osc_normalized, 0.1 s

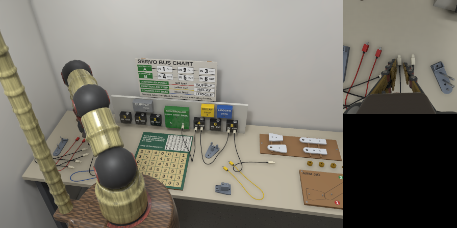R 574 454 29, 16 5 -99, 34 -94 0, 21. Base. Camera -543 -373 1264, 74 24 -63, 27 -96 -5

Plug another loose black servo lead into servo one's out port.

[-0.003, -0.002, -0.016, 0.000, 0.000, 0.000, 0.68, 0.000, 0.000, 0.000]
